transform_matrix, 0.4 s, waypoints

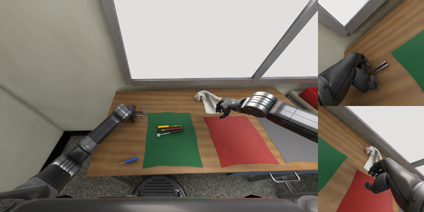R 425 -339 972, 0 1 -100, 100 -1 0, 26, tips 15 27 125, 21 67 125, 4 67 125, -13 67 122, -27 70 109. L 495 167 844, 4 0 -100, -100 -6 -4, 16, tips 17 -26 106, 17 -69 108, 6 -44 74, -10 -40 66, -21 -39 60. Base. Head 0 49. Camera 73 -2 1444, 66 0 -76, 0 -100 0
right matrix: 0.015 1.000 0.004 0.425 1.000 -0.015 0.006 -0.339 0.006 0.004 -1.000 0.972; gripper: 0.026; thumb: 0.015 0.027 0.125; index: 0.021 0.067 0.125; middle: 0.004 0.067 0.125; ring: -0.013 0.067 0.122; little: -0.027 0.070 0.109
left matrix: 0.059 -0.998 0.039 0.495 -0.998 -0.059 0.002 0.167 0.000 -0.039 -0.999 0.844; gripper: 0.016; thumb: 0.017 -0.026 0.106; index: 0.017 -0.069 0.108; middle: 0.006 -0.044 0.074; ring: -0.010 -0.040 0.066; little: -0.021 -0.039 0.060
base: 0.000 0.000 0.000
head: -0.001 0.849

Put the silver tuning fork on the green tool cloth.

right matrix: 0.015 1.000 0.004 0.425 1.000 -0.015 0.007 -0.339 0.007 0.004 -1.000 0.972; ring: -0.013 0.068 0.122
left matrix: 0.058 -0.997 0.043 0.496 -0.998 -0.058 0.002 0.168 0.000 -0.043 -0.999 0.837; thumb: 0.017 -0.025 0.106; index: 0.017 -0.069 0.107; ring: -0.010 -0.041 0.066; little: -0.020 -0.039 0.060
